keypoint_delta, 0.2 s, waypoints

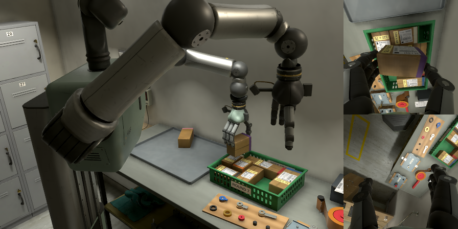R 280 392 805, 0 100 0, 18 0 98, 126, tips 0 -75 145, 23 74 147, 0 74 147, -23 74 147. L 255 668 1330, 0 100 -1, 84 0 54, 97, tips 0 59 145, 23 -56 147, 0 -55 147, -23 -55 147. Base. Camera 869, -3 37 93, 100 7 0

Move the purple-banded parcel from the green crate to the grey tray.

R500500499501500500501500500 L455504544493501483508501518t500489501i500505501m500506501r500507501 B500500500
